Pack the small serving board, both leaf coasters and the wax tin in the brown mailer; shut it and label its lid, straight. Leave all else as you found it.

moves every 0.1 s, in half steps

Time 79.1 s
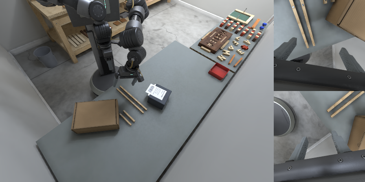C557 R461645385505599487536486408060e402548398 L484652354468594488413466465110e502579427

hold
hold
hold
hold
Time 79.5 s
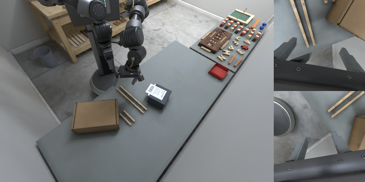C557 R462645385505599487536486408060e402548398 L484652354468594488413466465110e502579427

hold
L495502488491486502500 B500500500
L490506472483472504500
L489506462478466505500
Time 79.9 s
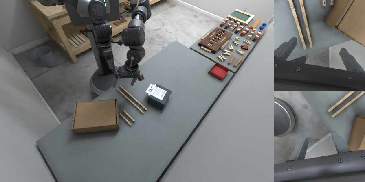C557 R461644386505599487536486408060e402548398 L484652353468593482415464461110e509581428

L493504461477466506500
L493504464477466506500
L496502467477464506500
L498504470477466506500
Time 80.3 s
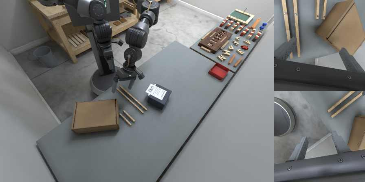C557 R462644385505599487536486408060e402548398 L482653345472587461428453449110e520588432

L504504473477466506497
L508504478478466505500
L510504481478466505474
L510504487480470504500
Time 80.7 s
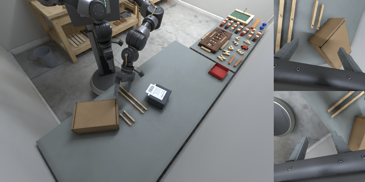C557 R462644385505599487536486408060e402548398 L483654339482577439446441440093e526595435

L512504490483474504467
L514504491483476504500
L516504494483476504466
L517504499484476503500
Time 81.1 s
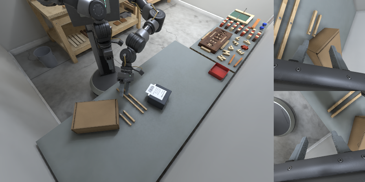C557 R462644385505599487536486408060e402548398 L486655338492569428459432440046e530601437

L518502500483474504484
L520502502483472504500e511518509
L524502506480470504500
L527502511478468505500
